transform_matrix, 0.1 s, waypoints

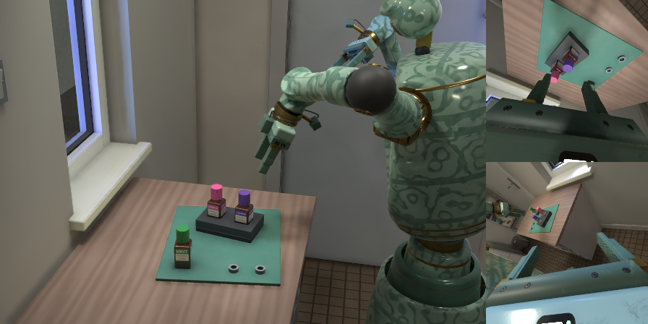R 411 -225 285, 37 78 -51, 71 -59 -39, 110. L 396 367 208, 37 15 -91, -55 83 -9, 60. Base. Camera -186 1610 849, 41 -81 -43, -89 -46 1
right matrix: 0.602 0.707 0.371 0.411 0.213 -0.590 0.779 -0.225 0.769 -0.390 -0.506 0.285; gripper: 0.110
left matrix: -0.746 -0.550 0.374 0.396 -0.535 0.830 0.154 0.367 -0.396 -0.086 -0.914 0.208; gripper: 0.060
base: 0.000 0.000 0.000

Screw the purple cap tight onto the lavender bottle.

done
